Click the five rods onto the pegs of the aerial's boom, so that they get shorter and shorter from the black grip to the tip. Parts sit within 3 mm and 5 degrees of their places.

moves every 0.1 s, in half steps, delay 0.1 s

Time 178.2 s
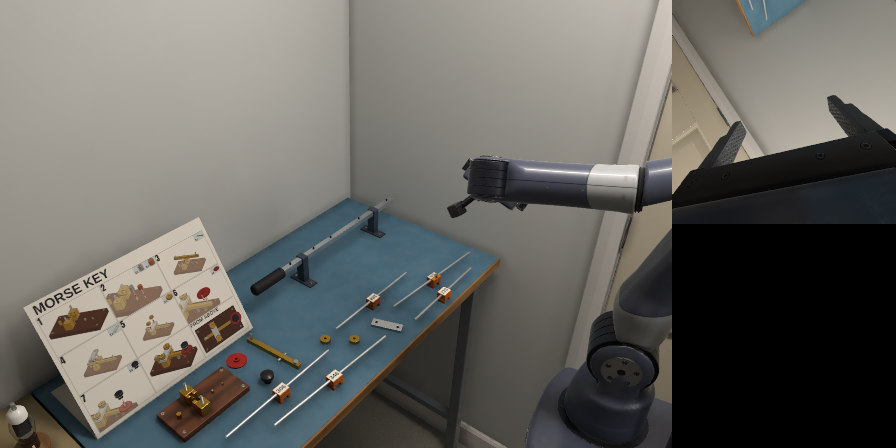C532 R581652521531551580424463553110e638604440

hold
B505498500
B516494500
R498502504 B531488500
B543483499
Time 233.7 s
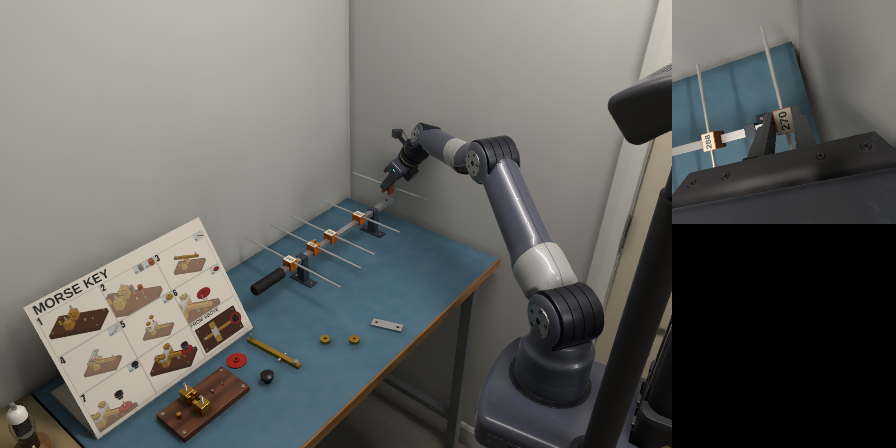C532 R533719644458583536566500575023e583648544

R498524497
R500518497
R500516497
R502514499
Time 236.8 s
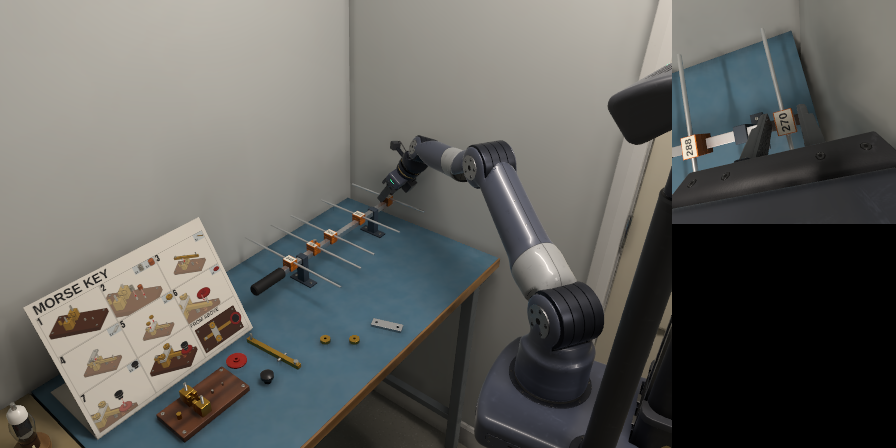C532 R532728644458583536566500576036e582651546

R504458492500500500540
R511438484500500500540
R519428473500500500540
R530420457500500500540
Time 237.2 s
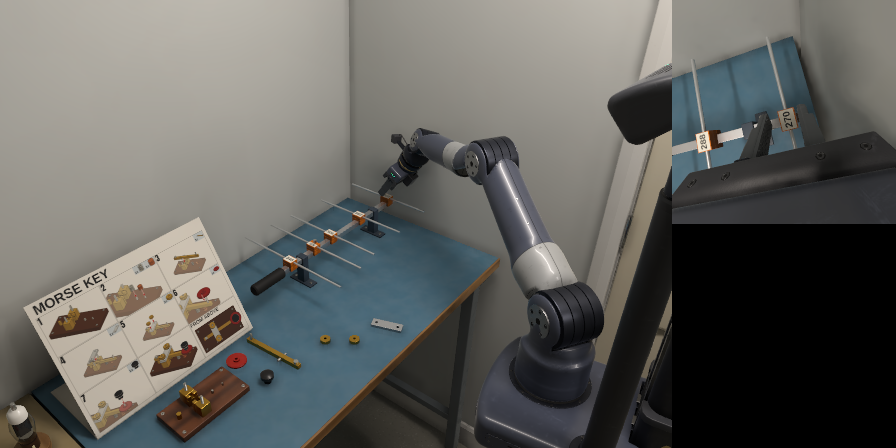C532 R533721642458583536566500576036e583647544

R536422442500500500540
R542430430500500500540
R547442426500500500532
R546456432
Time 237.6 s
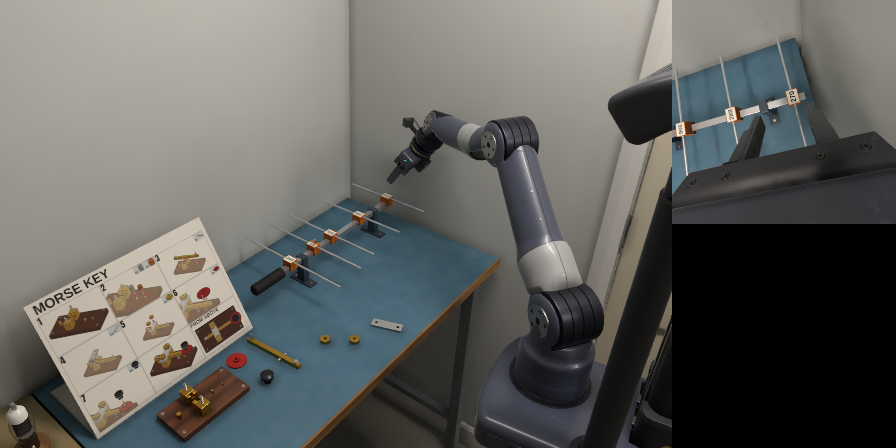C532 R541704631458583537566500575059e588630532

R539468440
R529478453
R520486467
R512494483
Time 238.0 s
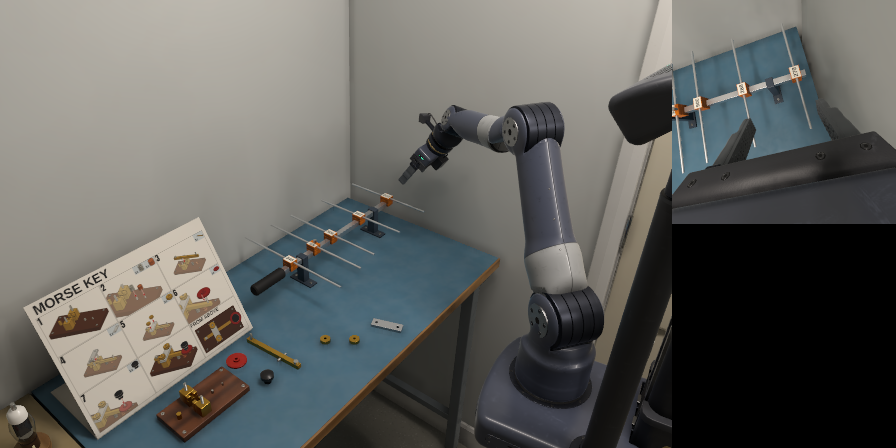C532 R549696618458583537566500575082e594618519

hold
R502498499
hold
hold
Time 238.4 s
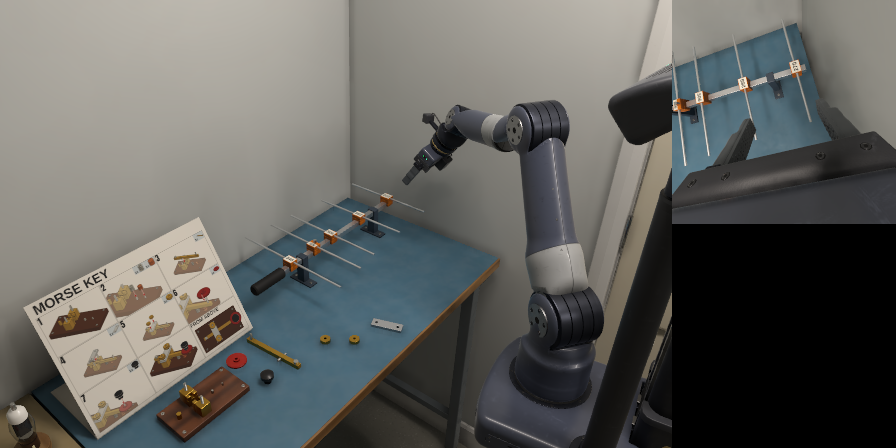C532 R551696616458583536566500575082e595617517

hold
hold
hold
hold
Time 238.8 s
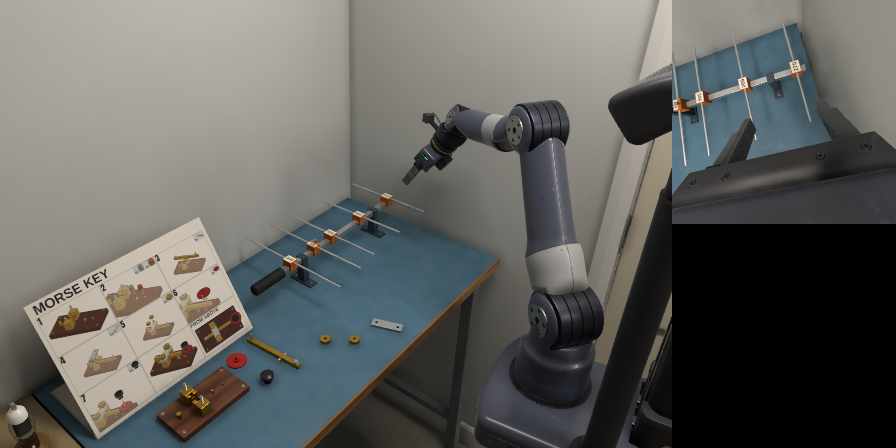C532 R551696616458583536566500575082e595617517

hold
hold
hold
hold
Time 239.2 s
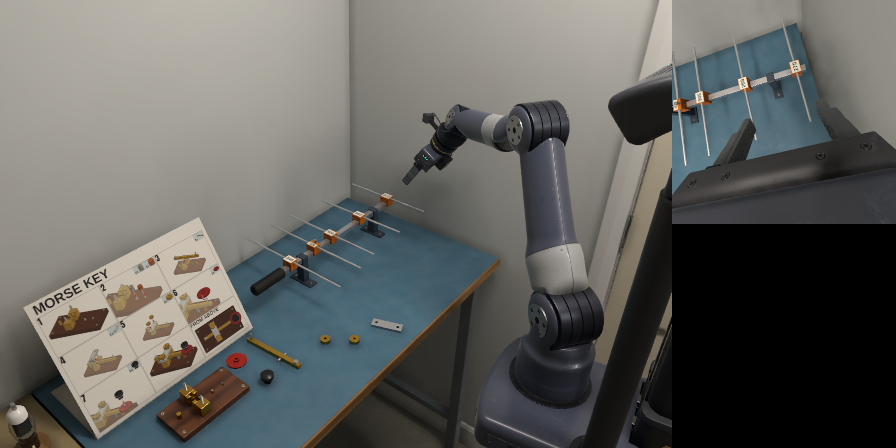C532 R551696616458583536566500575082e595617517

done
